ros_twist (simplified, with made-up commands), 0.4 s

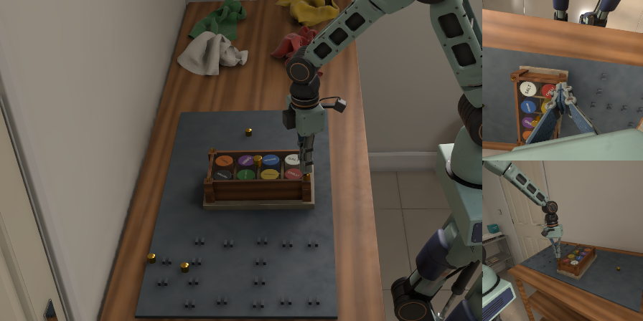R 412 -114 134, 1 0 -100, -28 96 0, 0. Base. Camera 548 1333 1261, 1 -80 -60, -100 4 -7

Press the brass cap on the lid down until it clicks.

twist: {linear: {x: 0.001, y: -0.001, z: -0.036}, angular: {x: 0.00, y: 0.00, z: 0.00}}
gripper: {position: 0.000}
cmd_vel: {linear: {x: 0.000, y: 0.000}, angular: {z: 0.000}}
